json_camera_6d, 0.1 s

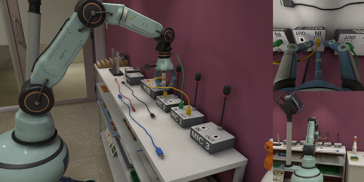R 142 -20 978, 6 94 33, 20 -34 92, 31, tips 0 -23 146, 21 12 147, -20 12 146. Base. Camera 424, 0 -94 -35
{"arm": {"position": [0.142, -0.020, 0.978], "rotation": [-0.977, -0.013, 0.211, 0.203, -0.336, 0.920], "gripper": 0.031, "thumb": [0.000, -0.023, 0.146], "index": [0.021, 0.012, 0.147], "middle": [-0.020, 0.012, 0.146]}, "base": [0.000, 0.000, 0.000]}

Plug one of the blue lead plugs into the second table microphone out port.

{"arm": {"position": [0.118, -0.047, 0.980], "rotation": [-0.978, -0.013, 0.210, 0.202, -0.336, 0.920], "gripper": 0.028, "thumb": [0.000, -0.023, 0.146], "index": [0.020, 0.011, 0.146], "middle": [-0.020, 0.011, 0.147]}, "base": [0.000, 0.000, 0.000]}
